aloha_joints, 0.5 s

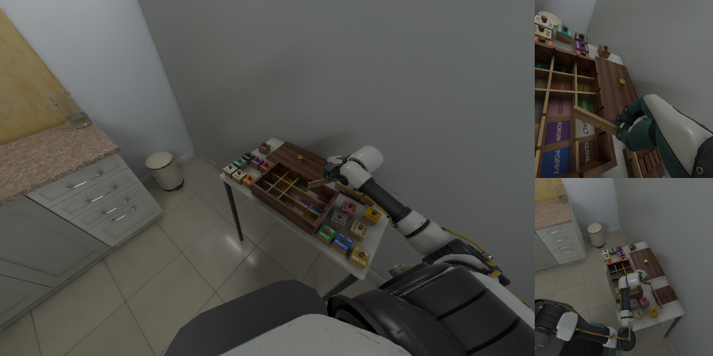R joints -3 54 110 37 -63 28, 453 -452 146, 4 0 -100, 99 -15 4, 0, tips 15 39 124, 28 51 124, 6 54 125, -10 40 62, -19 36 58. Torso joints 447. Base. Camera 65 -34 699, 63 -23 -74, -35 -94 0
[-0.055, 0.942, 1.916, 0.652, -1.099, 0.481, 0.00, 0.015, 0.039, 0.124, 0.028, 0.051, 0.124, 0.006, 0.054, 0.125, -0.010, 0.040, 0.062, -0.019, 0.036, 0.058, 0.447, 0.000, 0.000, 0.000]

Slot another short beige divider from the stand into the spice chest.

[0.059, 0.798, 1.930, 0.834, -1.183, 0.014, 0.00, 0.019, 0.072, 0.107, 0.020, 0.036, 0.117, 0.005, 0.038, 0.116, -0.010, 0.040, 0.061, -0.018, 0.036, 0.058, 0.447, 0.000, 0.000, 0.000]
